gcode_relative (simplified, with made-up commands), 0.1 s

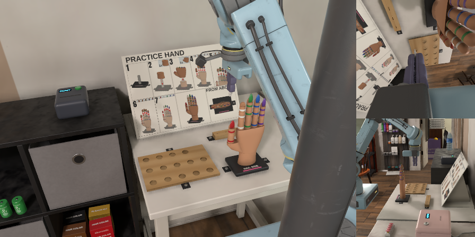R 507 -6 237, -1 0 -100, -100 -1 0, 1. Base. Camera -216 359 608, 83 -23 -51, -28 -96 -3

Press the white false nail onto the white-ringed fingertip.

G91 G1 X-22.2 Y0.9 Z8.1 A0.0 B0.0 C0.0 S0.0
